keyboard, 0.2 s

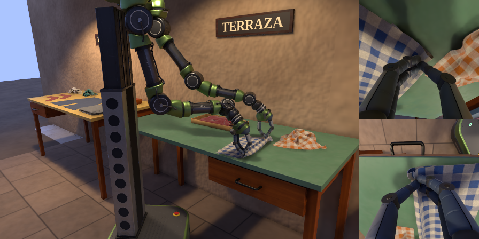R 303 514 1255, 11 99 -11, -76 15 63, 0, tips 0 -7 146, 12 5 147, -12 4 147. L 488 514 1478, 11 99 -10, 97 -13 -19, 0, tips 0 5 145, 12 -5 147, -12 -5 147. Base. Camera 1355, -1 26 96, 100 4 0

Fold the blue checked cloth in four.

R> d4 f7 s4 L> d4 f7 s4 l1
